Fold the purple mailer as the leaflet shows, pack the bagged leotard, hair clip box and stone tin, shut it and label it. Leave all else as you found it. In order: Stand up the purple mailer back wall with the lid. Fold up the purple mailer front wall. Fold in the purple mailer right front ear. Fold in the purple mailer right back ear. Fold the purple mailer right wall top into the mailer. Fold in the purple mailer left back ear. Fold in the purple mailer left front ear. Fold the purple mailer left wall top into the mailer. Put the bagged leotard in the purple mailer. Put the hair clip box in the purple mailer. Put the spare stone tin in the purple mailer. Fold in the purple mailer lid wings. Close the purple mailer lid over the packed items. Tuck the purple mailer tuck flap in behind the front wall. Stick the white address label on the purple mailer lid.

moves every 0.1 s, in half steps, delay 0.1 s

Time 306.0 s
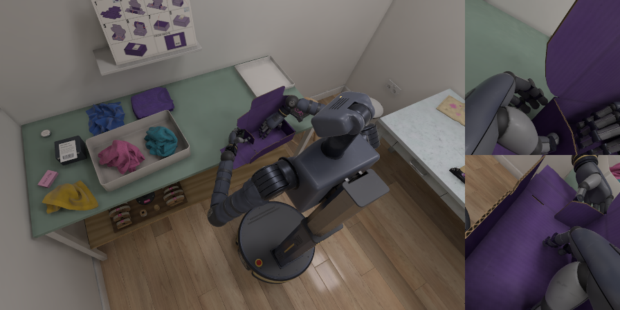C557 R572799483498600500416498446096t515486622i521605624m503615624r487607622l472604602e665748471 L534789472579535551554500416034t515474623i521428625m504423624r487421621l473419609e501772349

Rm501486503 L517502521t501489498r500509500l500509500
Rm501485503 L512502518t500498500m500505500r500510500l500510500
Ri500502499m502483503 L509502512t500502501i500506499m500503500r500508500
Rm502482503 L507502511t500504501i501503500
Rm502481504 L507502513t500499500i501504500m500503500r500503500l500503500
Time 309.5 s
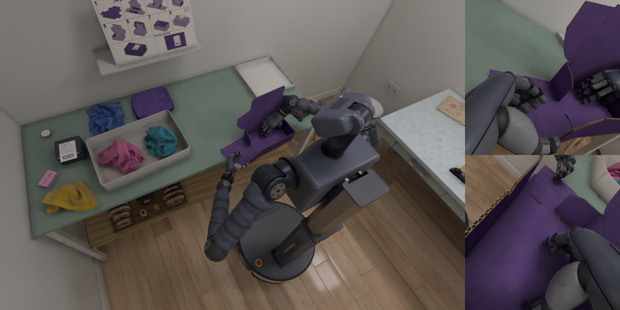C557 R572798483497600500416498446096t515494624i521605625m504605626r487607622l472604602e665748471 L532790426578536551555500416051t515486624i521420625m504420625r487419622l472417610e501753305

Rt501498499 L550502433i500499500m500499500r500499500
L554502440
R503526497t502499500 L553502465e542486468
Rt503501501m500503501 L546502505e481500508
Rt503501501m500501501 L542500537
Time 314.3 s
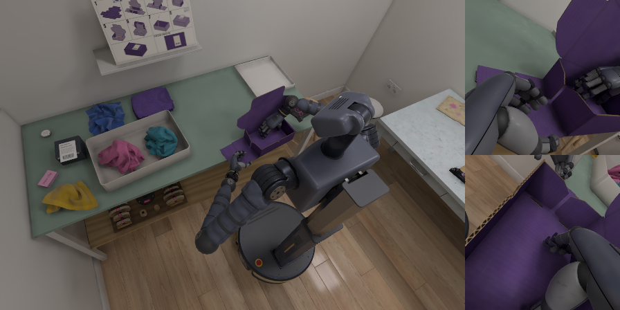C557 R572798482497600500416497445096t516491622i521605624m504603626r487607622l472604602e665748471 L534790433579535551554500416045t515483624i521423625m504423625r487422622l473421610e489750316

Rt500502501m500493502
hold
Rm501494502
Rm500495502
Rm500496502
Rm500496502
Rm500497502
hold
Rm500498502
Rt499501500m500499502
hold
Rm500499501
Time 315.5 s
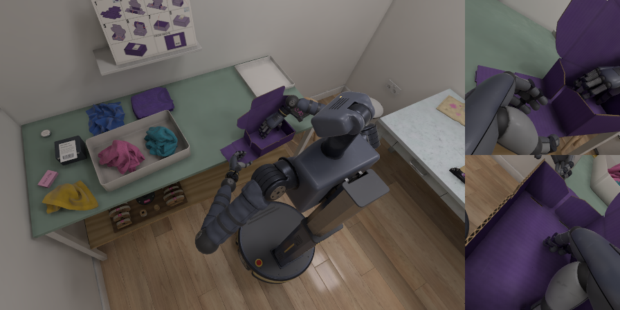C557 R572798482497600500416498446096t516492623i521605624m504604626r487607622l472604602e665748471 L534790433579535551554500416045t515483624i521423625m504423625r487422622l473421610e489750316

Rm500500501
hold
Rm500500501
Rm500501501
hold
Rm499501501 L503498497501502496500t500503500i500497500m500497500r500497500l500497500
Rm499502501 L506494482505500486500
L504492466508500482500t500504500i500496500m500496500r500496500l500496500
Rt499501500 L503492458507498478500t500504500i500496500m500497500l500497500
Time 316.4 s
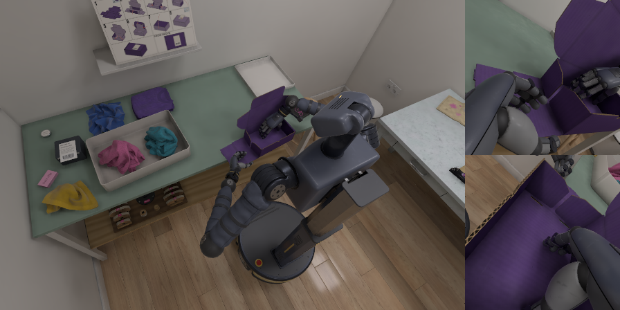C557 R572798482498600500416498446096t516492623i521605624m504605625r487607622l472604602e665748471 L535789430581529551554499416050t515486624i521421625m504420625r487419622l473418610e505757307

Rm500503502 L503490460509500475500t500504500i500496500m500496500r500497500l500496500
L505490462511500475500t500504500i500496500m500496500r500496500l500496500
L505500462511500477500
Rm499503501 L504538466509498477500
L503580470507498478500
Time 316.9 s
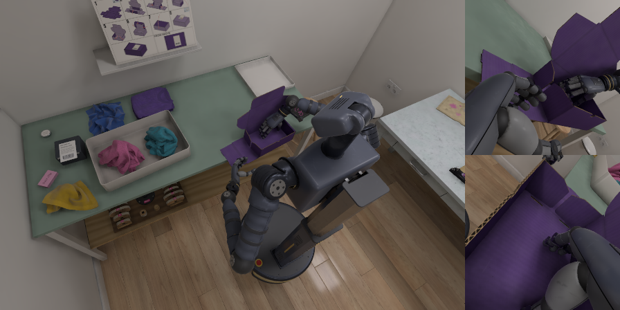C557 R572798482497600500416498446096t516493623i521605624m504605626r487607622l472604602e665748471 L537787418584507553554495416061t515491625i521415625m504415625r487414622l473412609e529761300

Rm499504500 L502600473507500478500e557536532
L496594484506500482500e528536541
L473556527504500489500
L455514562
L464476549
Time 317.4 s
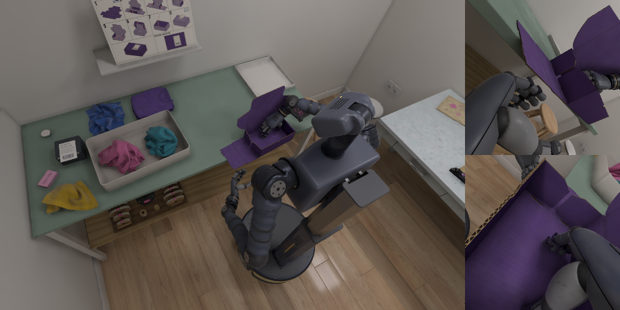C557 R572798482498600500416498446096t515493623i521605624m504606625r487607622l472604602e665748471 L534805417583490554554492416062t515491624i521415625m504415625r487414622l473412610e534771312

L489452521497500503500
Rt499500500m499505501 L506440509497500505500
Rt499500500 L515442513495500505500e477478473
Rt500499500 L522448524494500508500i501500500
L526454533494502510500
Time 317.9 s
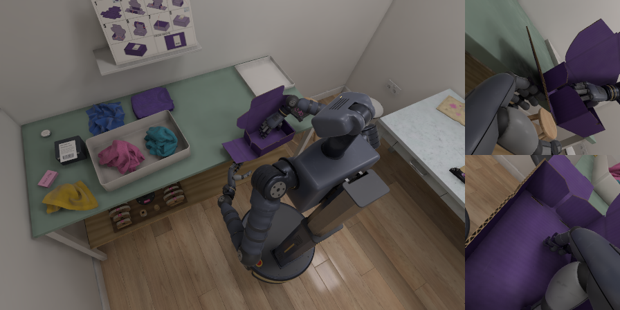C557 R572798482498600500416498446096t515493623i521605624m504606626r487607622l472604602e665748471 L533793423584495554554491416062t515491624i520415625m504415625r487414622l473412610e528766306

Rm499505500 L526456539494502510500
Rm499506500 L524458542494504510500
L522458542494506510500
L520458542494508510500
Rt500499500 L517466537493512512500
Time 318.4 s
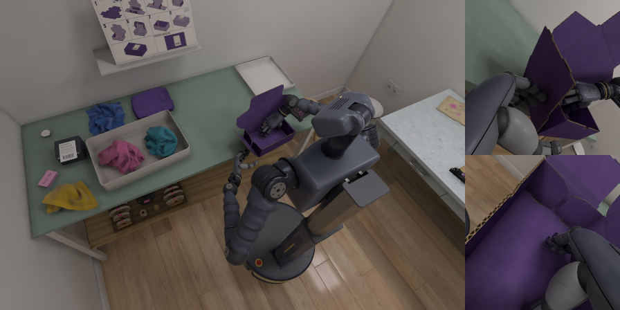C557 R572798482498600500416498446096t516493623i521605624m504606625r487607622l472604602e665748472 L541781433586506551551491415062t515492624i521415625m504415625r487414622l473412610e509763311

L518472533492514516500
Rm499506500 L517476527493514516500
Rt501499500 L517478521496514511500i501499500
L511488514496510509500
Rm499507500 L498496509495506512500
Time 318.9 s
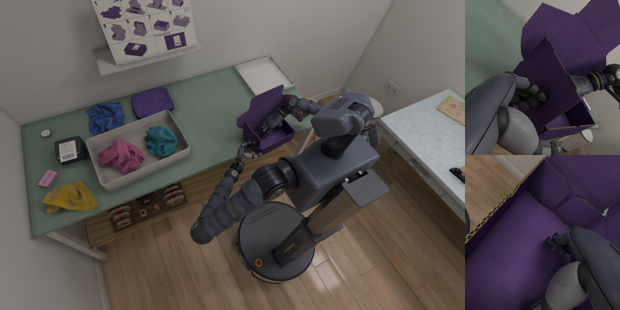C557 R572798482498600500416498446096t516494624i521605624m504606625r487607622l472604602e665748472 L546774439590519540542493409062t515492624i521415625m504415625r487414622l473412610e476745331

L496498509493504512500
L503496512494506510500
L505494513495510512500
L508492515493514516500i499499501
L508490517492516520500
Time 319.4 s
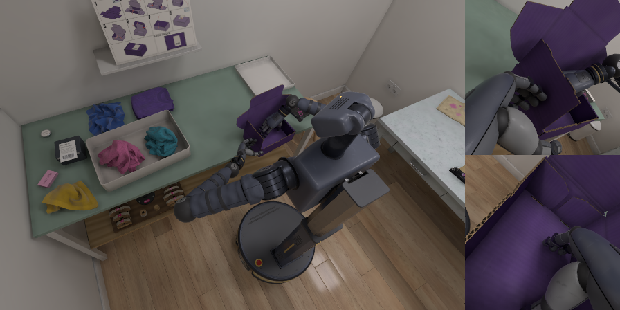C557 R572798482498600500416498446096t516494624i521605624m504606625r487607622l472604602e665748472 L546773441589531533537492408062t515492624i522414625m504415625r487414622l473412610e465730345

L510490518493518522500
L512490518493518524500i500499500
Rm498508499 L512492518494520526500i501499499
L513494513496524526500
L513496511500526525500e504422577
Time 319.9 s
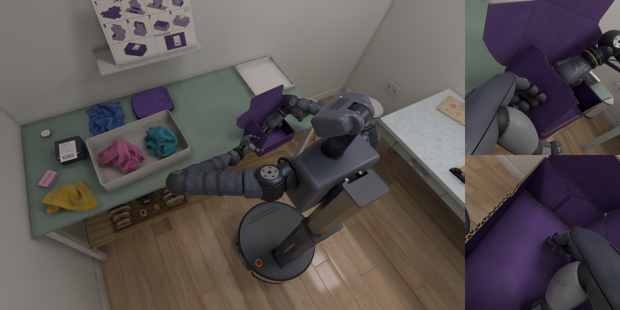C557 R572798482498600500416499446096t516493623i521605624m504608625r487607622l472604602e665748472 L549771443584551517524494403062t515492624i520415625m504415625r487414622l473412610e460710366

Rm499505500e497506497 L514498509500528527500e511418580
Rm499504500 L514498509500528527500e518416578
L516500508500528525500e526420576
Rt501500500 L516502508502528524500i501500500e531428571
Rm499503501 L514506507504528524500e533438562
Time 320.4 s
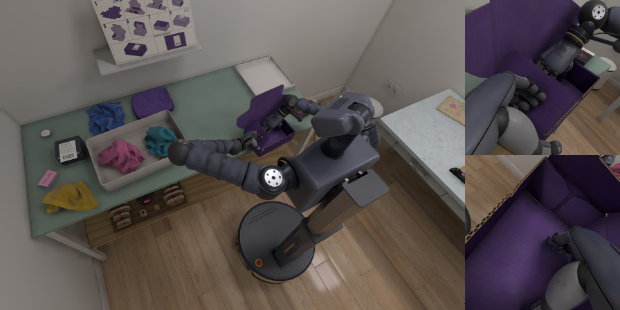C557 R572798482499600500416499446096t516493623i521605624m504608624r487607622l472604602e665748472 L551771444571570499501498400062t515492624i521414625m504416625r487414622l473412610e465689384

L514508505506528523500
Rt502500500m500502501 L515508503506528523500
L515508503506528523500i499500501m501498501
Rm500502501 L514510505506528523500i499500500m501497501
L511510504506524517500r501498500
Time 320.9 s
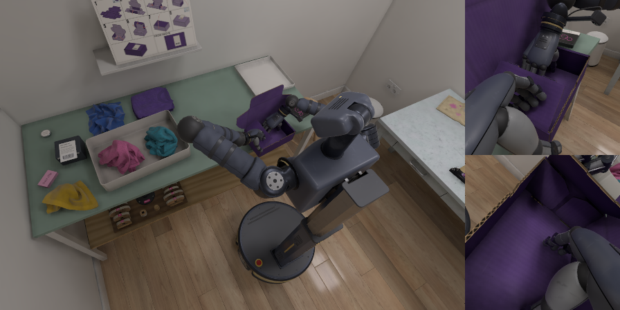C557 R572798482498600500416499446096t516493623i521605624m504608625r487607622l472604602e665748472 L552772444552585490478501402062t515492624i521414626m504416625r487416622l473412610e475676397

Rm499501502 L509506504502514508500
L507506503m500497500r501497500
Rm499500502
Lm500497500r500497500
Rm499500501 L505506503502508501500
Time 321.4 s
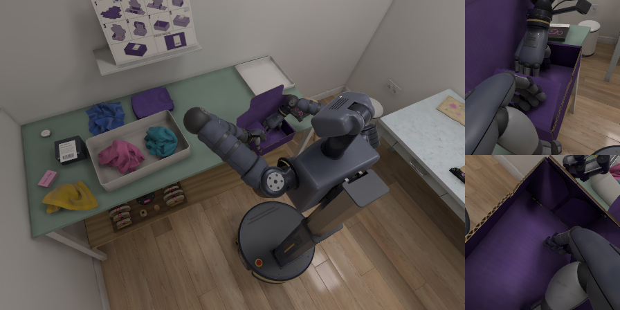C557 R572798482498600500416498445096t516493623i521605624m504608626r487607622l472604602e665748471 L552773444545588488471502404062t515492624i521414625m504415625r488415621l473412610e477674399

Rm500499501 L505510503508518508500m500497501
L503514505511526514500e507504513
L503514505512530518500m499497501e507504513
L503514505514530515500i500501500m499499500r499499500l499499499e507504513
Rm500498501 L502514508515530513500
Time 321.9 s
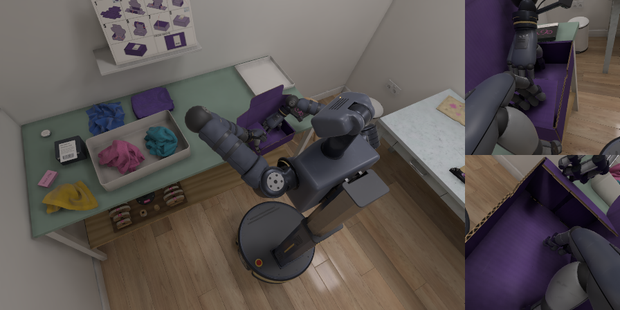C557 R572798482498600500416498446096t516492623i521605624m504608625r487607622l472604602e665748471 L552775445532594489453506412062t515492624i521414625m504415625r488413621l473412610e479673401

L500516510515530511500t501498500i500502500m500500501r500502500l500502500
L499514513516530508500t501492500i500504500m500501500r500502500l500501499
L499514515518532506500t501486499i500507500m500503500r500503500l499500499
Rm500497501 L497514515518532506500t501480497i500511499m500505499l499498498
L497514515516530507500t499503500i500500501m500500501r500503500l499500499
